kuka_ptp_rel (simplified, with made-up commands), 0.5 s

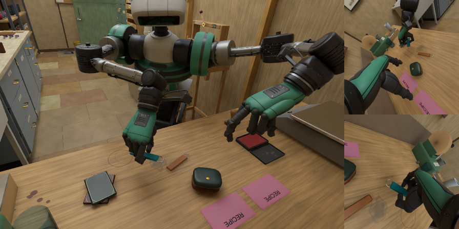R joints 105 -2 -90 71 -126 81 -104, 599 138 74, 1 -1 -100, 100 -1 1, 10, tips 18 29 107, 18 63 108, 7 44 65, -10 42 58, -22 41 52. L joints -36 115 56 70 137 -81 -64, 556 400 200, 0 0 -100, -42 91 0, 96, tips 15 9 124, 24 -102 126, 6 -103 126, -10 -40 66, -22 -39 59. Torso joints 155. Camera 957 305 462, -82 -22 -52, -28 96 5

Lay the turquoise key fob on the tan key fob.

R: PTP_REL {A1 0.09, A2 2.53, A3 1.31, A4 5.25, A5 3.50, A6 -8.10, A7 -14.95}
R: GRIP(0.0)
